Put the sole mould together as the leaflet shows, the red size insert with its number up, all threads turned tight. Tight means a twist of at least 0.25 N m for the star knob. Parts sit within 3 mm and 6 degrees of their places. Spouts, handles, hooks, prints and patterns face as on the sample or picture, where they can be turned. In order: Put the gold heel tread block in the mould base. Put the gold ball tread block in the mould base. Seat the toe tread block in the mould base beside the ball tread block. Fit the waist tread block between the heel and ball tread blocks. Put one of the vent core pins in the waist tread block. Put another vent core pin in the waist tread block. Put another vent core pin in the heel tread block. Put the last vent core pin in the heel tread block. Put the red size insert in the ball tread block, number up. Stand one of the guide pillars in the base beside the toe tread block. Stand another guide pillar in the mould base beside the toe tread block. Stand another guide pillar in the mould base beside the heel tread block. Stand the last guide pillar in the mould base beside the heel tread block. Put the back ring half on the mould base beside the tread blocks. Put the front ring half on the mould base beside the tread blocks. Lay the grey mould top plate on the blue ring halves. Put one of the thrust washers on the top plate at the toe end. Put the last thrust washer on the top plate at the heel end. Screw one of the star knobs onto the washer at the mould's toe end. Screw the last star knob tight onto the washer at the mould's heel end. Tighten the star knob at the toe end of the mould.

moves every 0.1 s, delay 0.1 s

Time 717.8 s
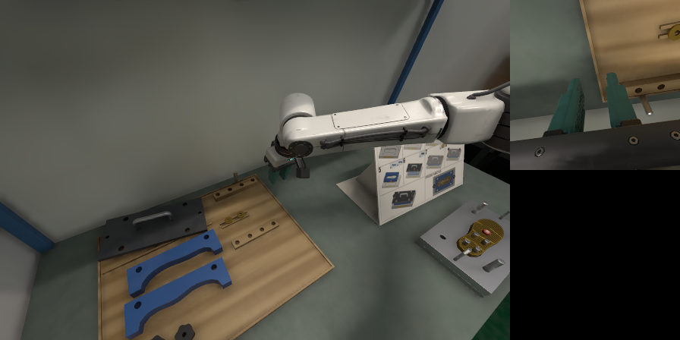C542 R513609361490598518413500450029e594535318 E465542

R446501526e443505518
R453500523e449504513
R462500519e458503508
R474499513
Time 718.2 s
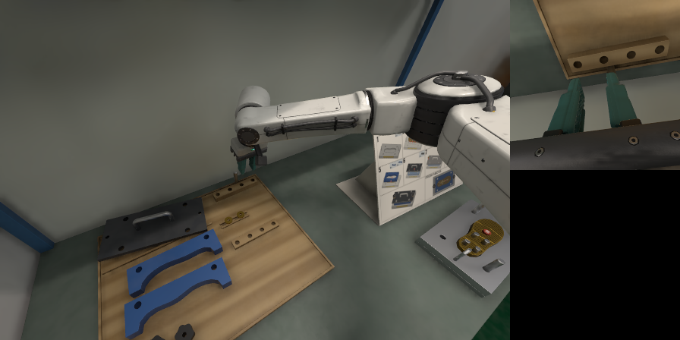C542 R494609370490598518413500450029e576536323 E465542

R484498508
R494500504
hold
R500500500
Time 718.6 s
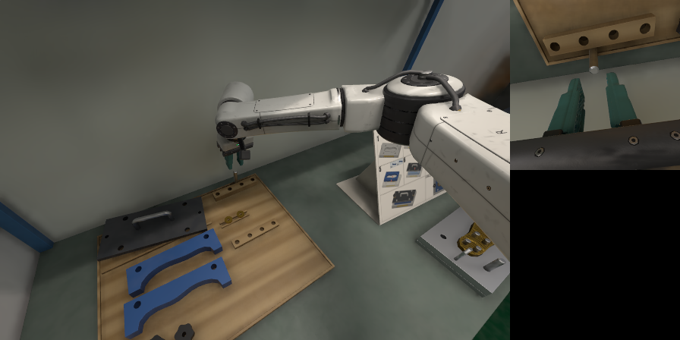C542 R485609374490598518413500450029e567537324 E465542

hold
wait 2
R502508498
R503517496
R502520498
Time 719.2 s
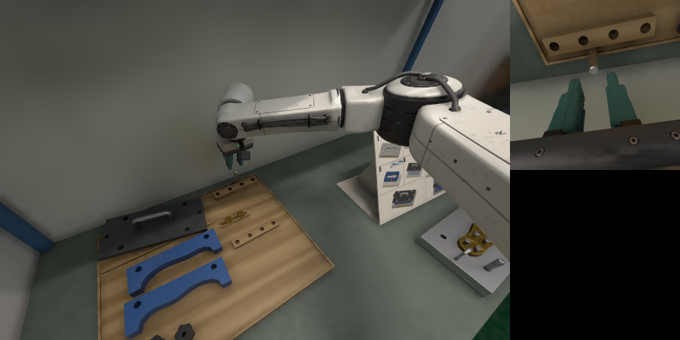C542 R486610374490598518413500450029e567538324 E465542

R500518501
R499517502e496506499
R499514502500500500471e494506500
R499507501e496505500
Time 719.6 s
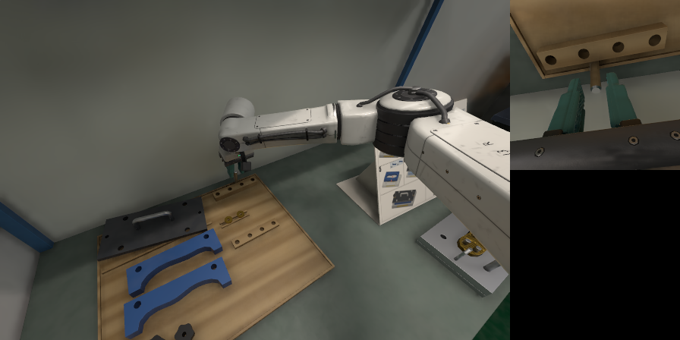C542 R486619374490598518413500450029e566542324 E465542

R500503500e499502500
hold
hold
hold
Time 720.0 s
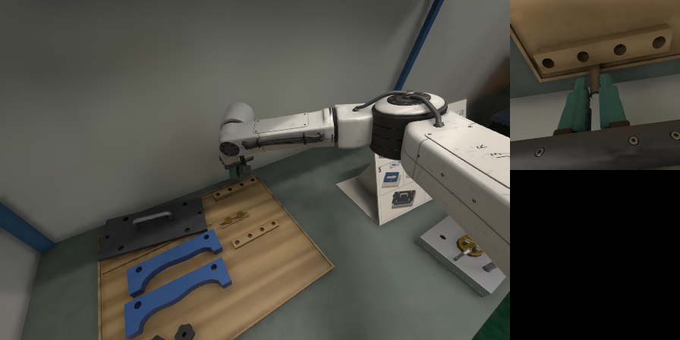C542 R486621375490598518413500450013e565544324 E465542

R500498500
R500492500
R501484499
R505479498500499500500
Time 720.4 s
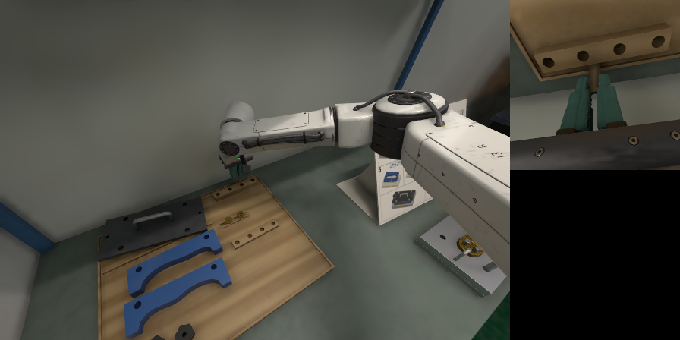C542 R486620375490598518413500450012e566543324 E465542

R510478496
R525481491500499500500e529487497
R539487485499498500500e543488493
R550493481499497500500e553492488
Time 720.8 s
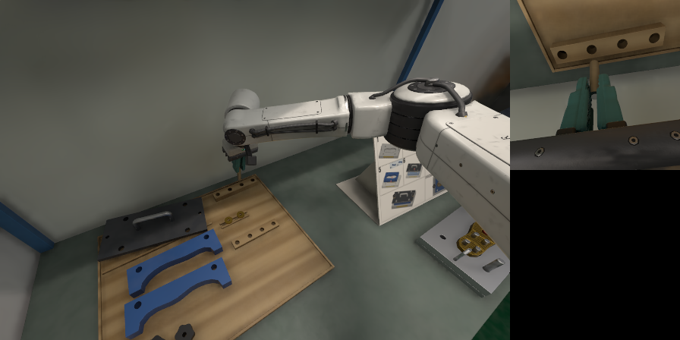C542 R491612372490598518414500449012e573538324 E465542

R555498479500497500500e556494484
R557499477500497500500e557494479
R557499476e555495475
R556498476499498500500
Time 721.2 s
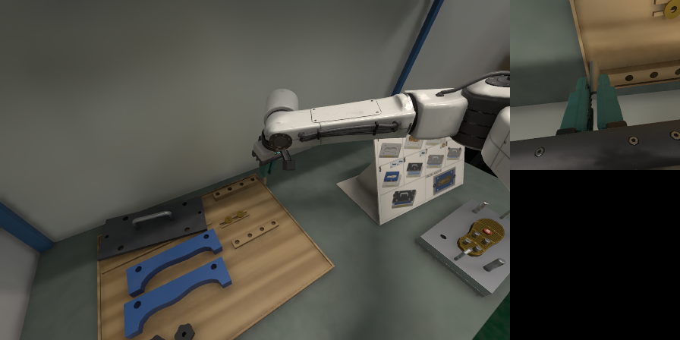C542 R514609364488598518416500445012e597535317 E465542

R555499474499497500500e550492469
R555497473500497500500
R555496473500497499500
R554496472499497499500e542491458
